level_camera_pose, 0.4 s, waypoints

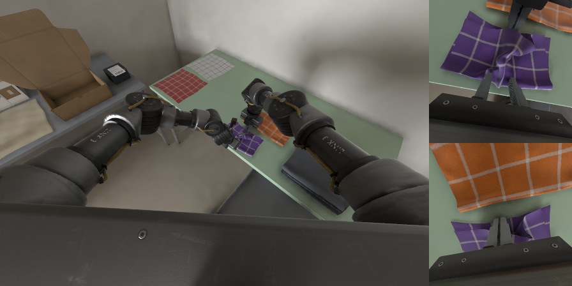R 193 687 524, 0 100 0, 73 0 -69, 2. L 102 685 434, 35 86 36, 73 0 -68, 36. Base. Head 3 58. Camera 1507, 0 85 53, 100 0 0
R548672381500600500573500431002 L525671358535586536573500432036 B500500500 E500500

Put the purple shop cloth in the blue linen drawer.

R548672381500600500573500431001 L526672359 E499500
